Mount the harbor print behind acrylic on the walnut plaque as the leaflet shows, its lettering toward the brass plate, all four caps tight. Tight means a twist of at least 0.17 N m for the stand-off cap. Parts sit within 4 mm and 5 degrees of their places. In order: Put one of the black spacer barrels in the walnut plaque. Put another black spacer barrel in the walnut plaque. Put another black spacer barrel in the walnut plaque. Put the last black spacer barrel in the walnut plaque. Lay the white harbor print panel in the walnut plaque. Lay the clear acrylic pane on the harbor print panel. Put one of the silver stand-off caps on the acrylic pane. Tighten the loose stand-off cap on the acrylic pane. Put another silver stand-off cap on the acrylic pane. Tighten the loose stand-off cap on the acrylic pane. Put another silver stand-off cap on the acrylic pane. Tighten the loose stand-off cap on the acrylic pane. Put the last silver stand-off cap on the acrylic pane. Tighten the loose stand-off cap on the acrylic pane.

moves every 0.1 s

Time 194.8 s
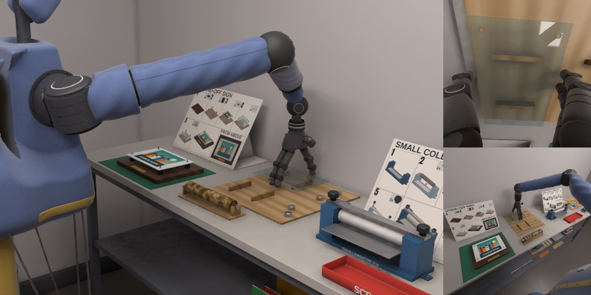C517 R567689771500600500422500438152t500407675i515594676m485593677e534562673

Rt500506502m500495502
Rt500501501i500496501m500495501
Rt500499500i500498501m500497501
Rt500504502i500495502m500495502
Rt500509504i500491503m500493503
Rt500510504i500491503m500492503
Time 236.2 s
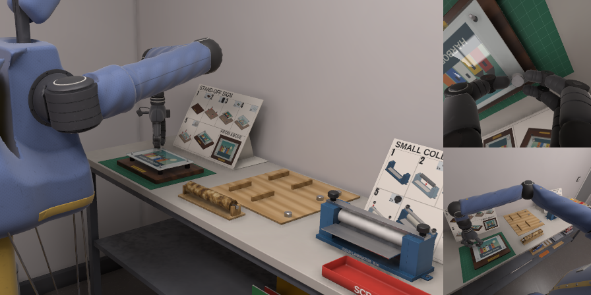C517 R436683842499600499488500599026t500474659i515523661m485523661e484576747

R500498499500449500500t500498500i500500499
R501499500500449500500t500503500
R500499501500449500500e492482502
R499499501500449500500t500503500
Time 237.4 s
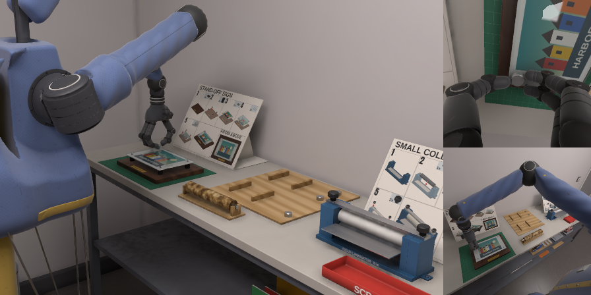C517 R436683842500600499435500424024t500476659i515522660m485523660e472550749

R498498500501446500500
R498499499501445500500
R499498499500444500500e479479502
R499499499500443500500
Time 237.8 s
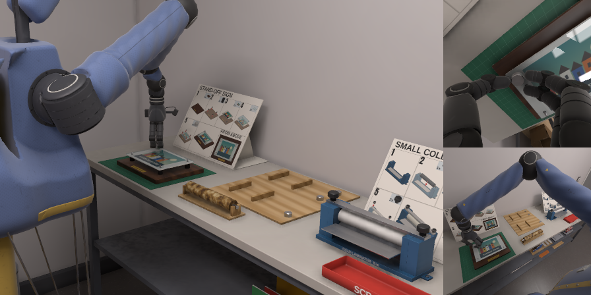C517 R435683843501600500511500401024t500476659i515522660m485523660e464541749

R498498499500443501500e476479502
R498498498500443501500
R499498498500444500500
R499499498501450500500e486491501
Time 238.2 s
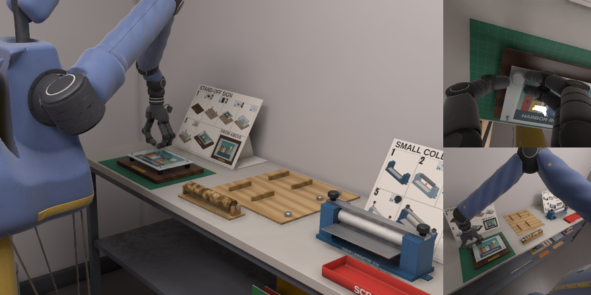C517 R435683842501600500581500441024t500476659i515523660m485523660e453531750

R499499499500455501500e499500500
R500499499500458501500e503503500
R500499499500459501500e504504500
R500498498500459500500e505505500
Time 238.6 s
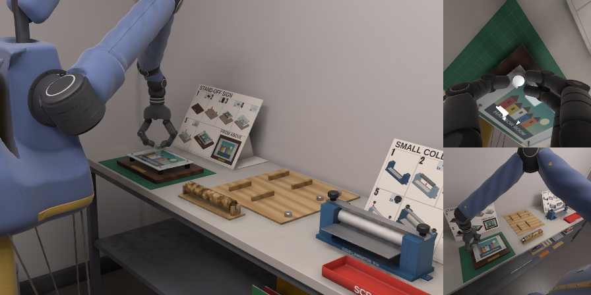C517 R435683842499600500600501499024t500476659i515523660m485523660e452530749

R500498498500459500500t500505500i500495500m500495500
R499498499500458500500e499502502
R499498499500458500500e505505501
R500500498500467500500t500503500i500495500m500495500e505506501
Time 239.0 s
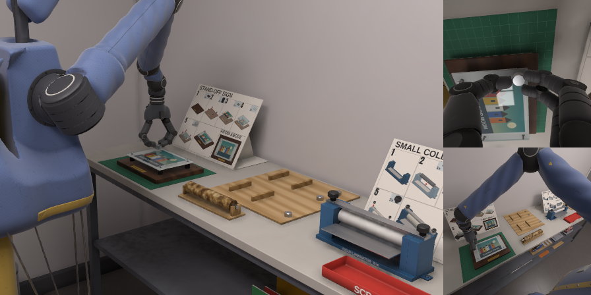C517 R435683842500600500583501556016t500480659i515519660m485518660e452530749

R500499499500483500500t500503500i500501500m500495500
R499499499500495500500t500503500i500501500
Rt500498499m500495500
hold
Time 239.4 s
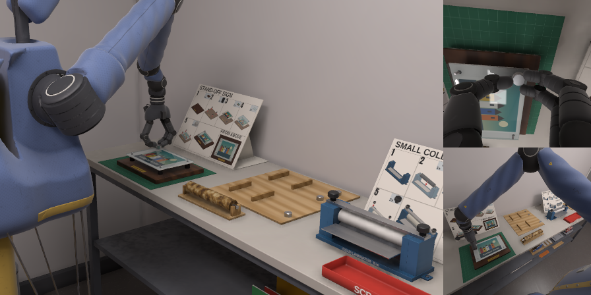C517 R435683841500600500577500563014t500481659i515520660m485515661e452530749

Rm500494499
Rm500494499
Rm500494499
Rm500494499
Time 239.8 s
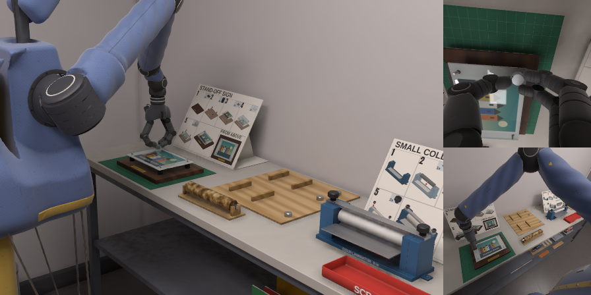C517 R436683842500600500577500563014t500479658i515520660m485512661e452530749

Rt500502500i500499500m500498499
Rt500504499i500497499m500497498
Rt500506498i500495498m500495497
Rt500506497i500495497m500494496
R497499500500511500500t500509495i500492496m500491495
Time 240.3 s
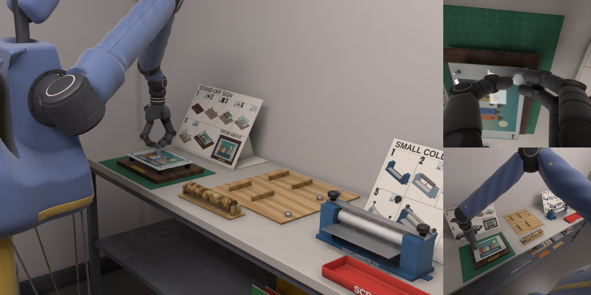C517 R436683841500600500577500563012t500481658i515519660m485512660e452530749

R497500500500533500500t500513493i500488494m500488494
R497500501500550500500
R497500501500557500500t500513493
R497500501500558500500t500511494i500489495m500490495
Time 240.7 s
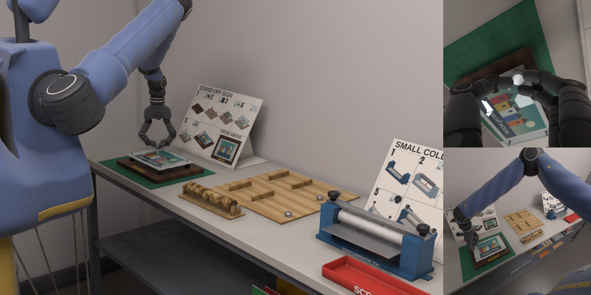C517 R435683842499600500600501507011t500482658i515519660m485511660e461536748

R498500502500558500500t500508496i500491496m500492497
R498500502500557499500t500506497i500493497m500494498
R499500502500556499500t500503498i500495498m500496499
R499500502500556500500
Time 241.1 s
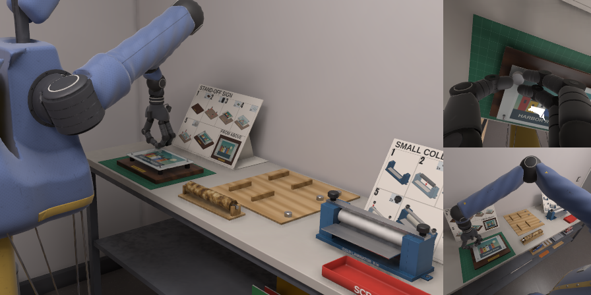C517 R435682842500600500573500431011t500482658i515519661m485511660e470547748

R500500501500556500500
R500500501500555500500
R500500501500555499500i500497498m500498499e510525502
R500500501500555499500
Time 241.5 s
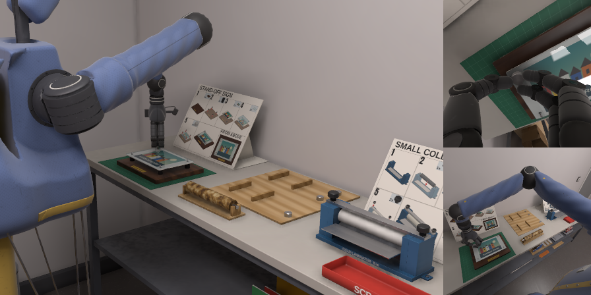C517 R435683842500600500500500400011t500482658i515518661m485511660e477557748

R501500500500554500500
R501500499500553500500
R501500499500553500500e507522501
R501500499500553500500
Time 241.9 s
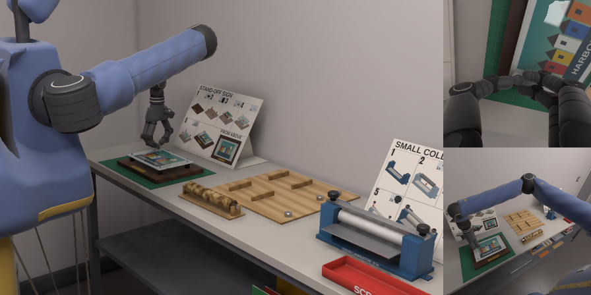C517 R436683843500600500430500429011t500482658i515518660m485511660e481566748

R500500498500552499500
R500500498500551499500
R500500497500551500500
R500500497500550500500e504517500
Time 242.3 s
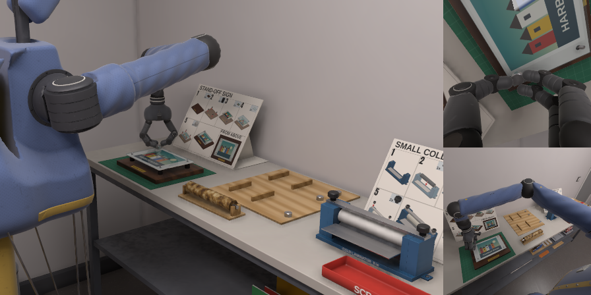C517 R436683843500600500400500496011t500481658i515518660m485511660e484575747

R499500497499550500500
R499500497499551500500
R498500497500551500500
R498500496500550500500e502512500
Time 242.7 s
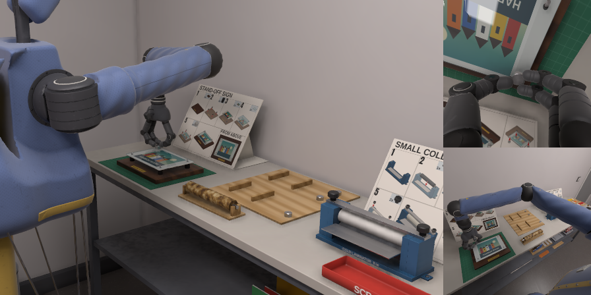C517 R436683842500600500424500565011t500481658i515518660m485511660e485581747

R497500496500548500500e501506500
R497500497499549500500e499503501
R496500497499549500500e499504501
R496500498500549500500e499503501
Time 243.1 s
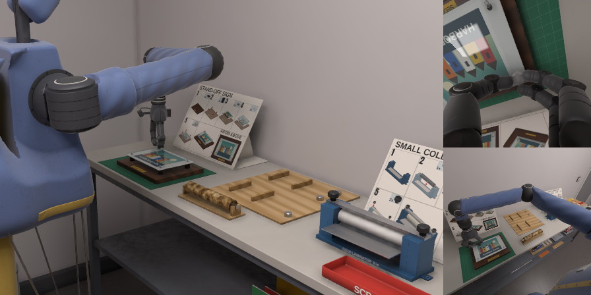C517 R436683842499600500485500599011t500482658i515519660m485511660e486582747

R496500498500549500500e499502501
R496500498500541500500t500502499i500498499m500499500e498502502
R496500499499524500500t500501500i500499500m500499500e497498502
Rt500499500i500501500m500501500e496495502
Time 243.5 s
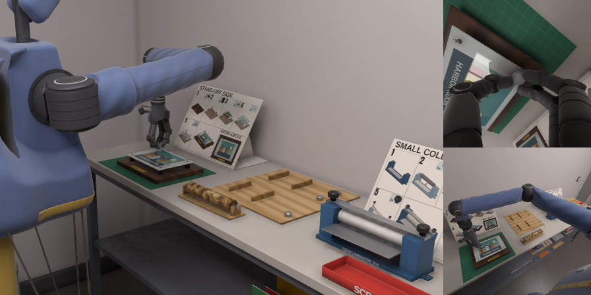C517 R436683841500600500540500592011t500482658i515519660m485511660e486581747

Rt500497500i500503500m500503500
R497500499500491500500t500495500i500504500m500504500
R497499500500472500500t500492501i500506500m500509501
R497499500500456500500t500491502i500502500m500513501
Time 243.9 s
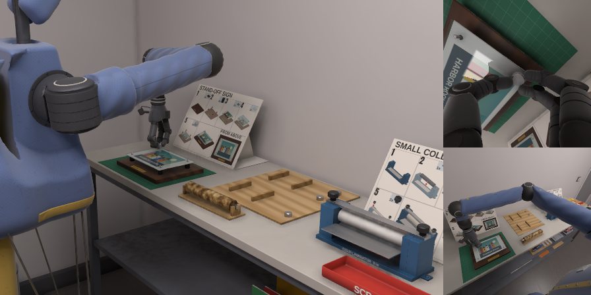C517 R436683842500600500524500597015t500481657i515522660m485515660e485579747

R498498499500450500500t500491502e495485502
R499498498500448500500m500504500
R501498499500449500500t500501500
R500500500500449500500m500499500e493485502
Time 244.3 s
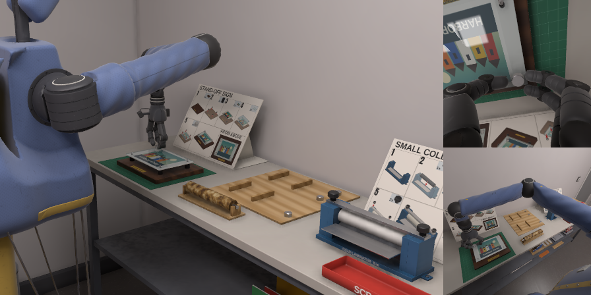C517 R436683841500600500452501588028t500473659i515523660m485524660e483572747

R500499501500450500500t500503500
R499498501500448500500e490479502
R499499500500448500500
R499498500500448500500
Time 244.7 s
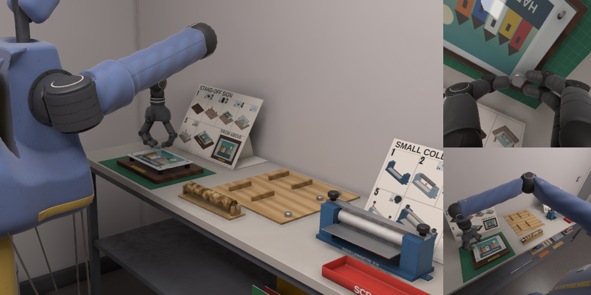C517 R436683842500600500405501530025t500476659i515523660m485523660e479563748

R499499500500448500500e489481502
R499499501500448500500
R499498500500447500500
R498498500500447500500e486481502
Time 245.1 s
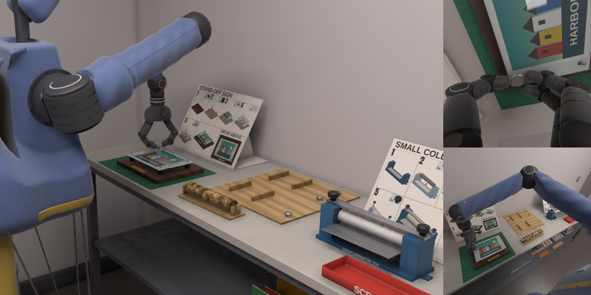C517 R436683842501600500410501456025t500476659i515523660m485523660e475554748

R498498500500446500500
R498498500500446501500e483479502
R498498499500446501500
R499499499500446500500
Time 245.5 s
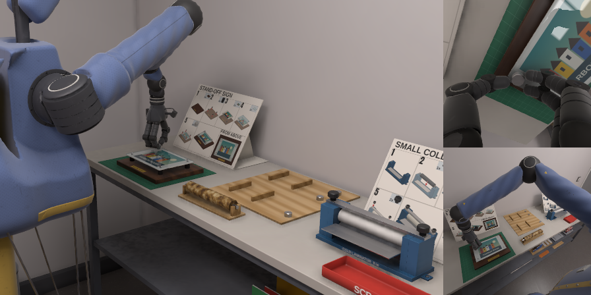C517 R435683843500600500470500405025t500476659i515523660m485523660e467544749

R498499499501444500500e479479502
R498498499501443500500
R499497498500443501500
R499499498500443501500
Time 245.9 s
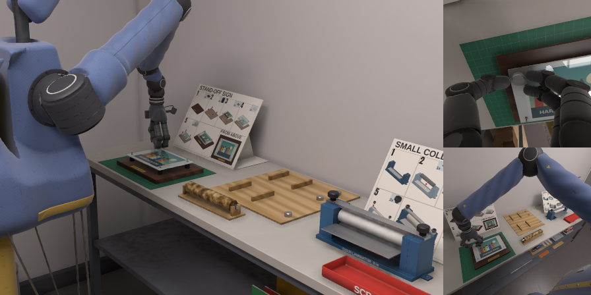C517 R435683842500600500551500414025t500476659i515523660m485523660e457534749

R499499498500447500500
R499498498500453500500e490494501
R499498499500457501500e500502501
R500499499500458501500e504504500
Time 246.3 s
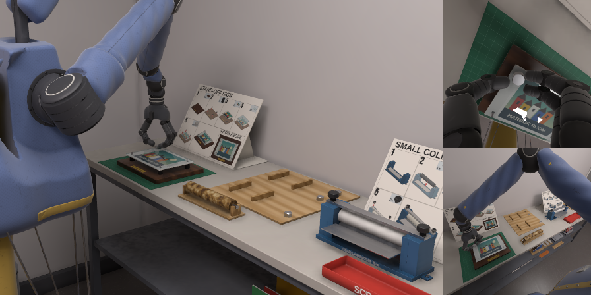C517 R435683842500600500595500469025t500476659i515523660m485523660e452530750

R500499499501458500500e501502501
R500499498501459500500t500502500i500497500m500497500e501502501
R500498498500459500500t500504500i500495500m500495500e501503501
R500499498500459500500t500504500i500495500m500495500e503505501
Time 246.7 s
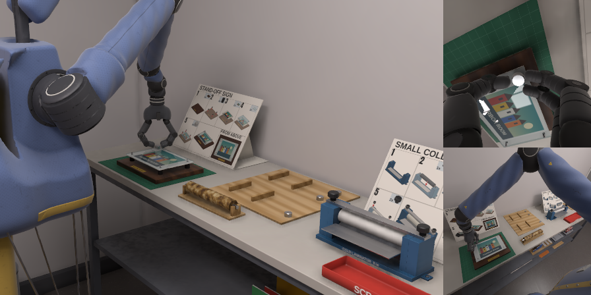C517 R435683842500600500596500529021t500477659i515521660m485521660e452530749

R500499499500460500500t500504500i500495500m500495500e504505501
R500499499500474500500t500503500i500495500m500495500
R499498499500490500500t500503500i500499499m500495500
Rt500499499m500495500
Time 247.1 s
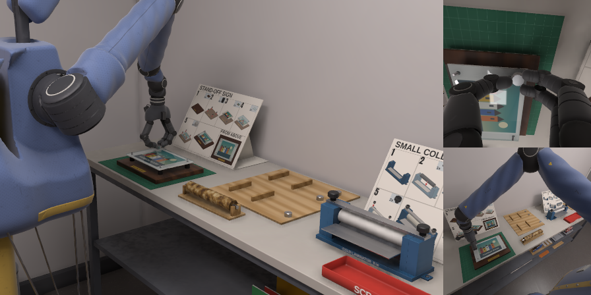C517 R435683842499600500577500564014t500480659i515518661m485516661e452530749

Rt500503497i500495497m500497498
Rt500508495i500491496m500493495
Rt500512493i500488494m500490493
R498499499500503500500t500512493i500487494m500489493
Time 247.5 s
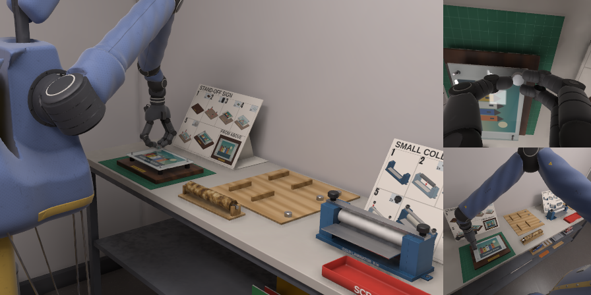C517 R435683842499600500577500564013t500481658i515518660m485516661e452530749

R498500499500522500500t500513493m500488493
R498500499500543500500
R498500500500555500500
R498500500500558500500
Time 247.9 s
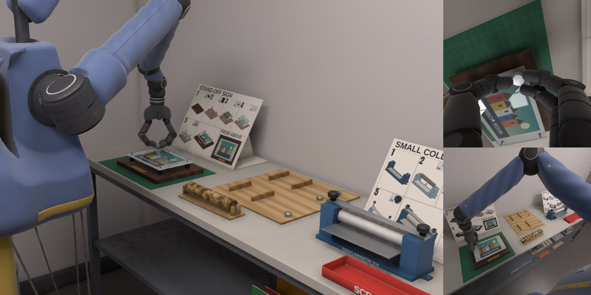C517 R435683842499600500596500528013t500481658i515518660m485516661e460535749

R498500500500558500500
R498500500500557500500
R498500500499556500500
R498500500499556500500
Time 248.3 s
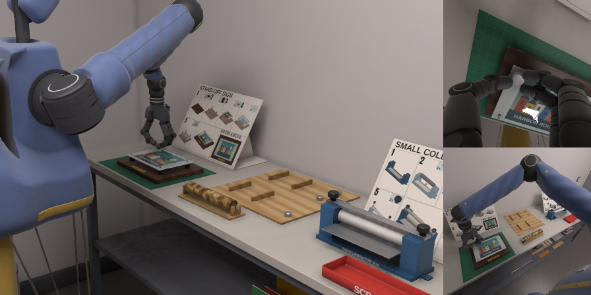C517 R435683842500600501580501439013t500481658i515518660m485516661e469545748

R498500500500556500500
R499500500500556499500
R499500499500555500500
R499500499499554500500
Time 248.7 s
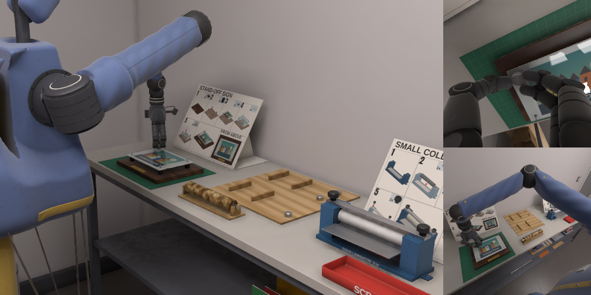C517 R435683842500600501511501401013t500481658i515517661m485515661e476556748

R499500499499554500500e508525502
R499500499500554500500
R499500499500554500500
R499500499500548500500e502513502
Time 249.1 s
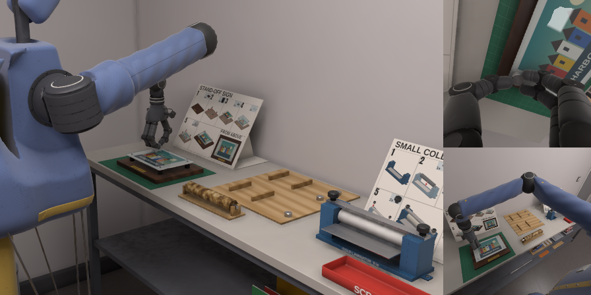C517 R436683843501600501438501422013t500481658i515517661m485515661e480565748

R499500499500539500500e497502503
R498500499500534500500e495494502
R499500499500532500500e496496502
R499500499500530500500
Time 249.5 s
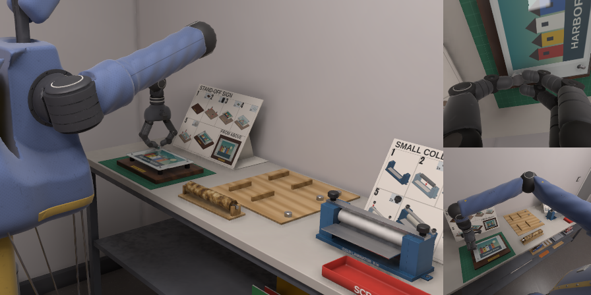C517 R436683842501600500407501464013t500481658i515517661m485515661e479563748

R499500499500530501500e500503501
R499500499500531501500e497499502
R498500498500531500500
R498500499500531500500e502510501
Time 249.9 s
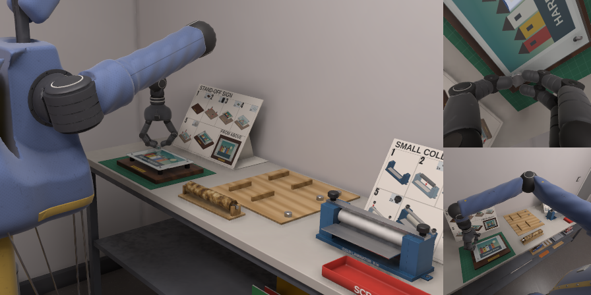C517 R436683842501600500400501507012t500481658i515516660m485515661e480563748

R499500499500531500500e499501501
R499500499500532500500e499501501
R499500499500531500500e501506501
R499500499500527500500e499502501
